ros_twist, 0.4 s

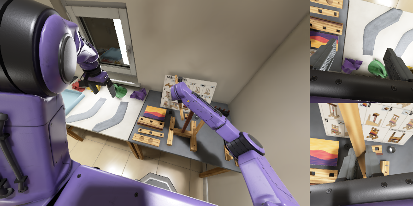R 632 -31 273, 58 -8 -81, 21 -94 25, 19. L 447 370 404, 0 0 -100, 0 100 0, 94. Base. Camera 126 19 789, 63 15 -77, 23 -97 0

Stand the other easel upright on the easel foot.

right_twist: {linear: {x: -0.159, y: 0.008, z: -0.079}, angular: {x: 0.33, y: -1.05, z: -0.30}}
right_gripper: {position: 0.000}
left_twist: {linear: {x: 0.000, y: 0.000, z: 0.000}, angular: {x: 0.00, y: 0.00, z: 0.00}}
left_gripper: {position: 0.094}
cmd_vel: {linear: {x: 0.000, y: 0.000}, angular: {z: 0.000}}
